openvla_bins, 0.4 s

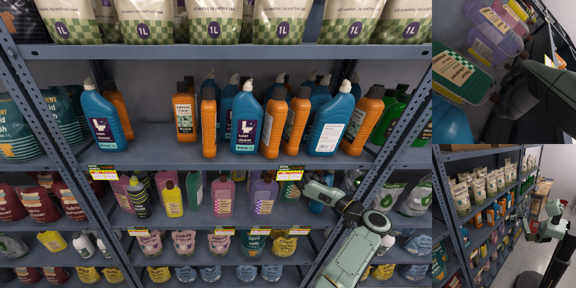R 393 129 743, 12 -56 82, -99 -6 10, 53, tips 20 20 149, 30 92 150, 9 92 150, -13 49 80. Base. Head 0 31. Camera 1513, 0 -85 -52

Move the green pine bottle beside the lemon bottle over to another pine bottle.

125 111 154 127 129 129 99 128 131 128 128 123 128 128 124 128 128 128 128 128 128 128 128 128
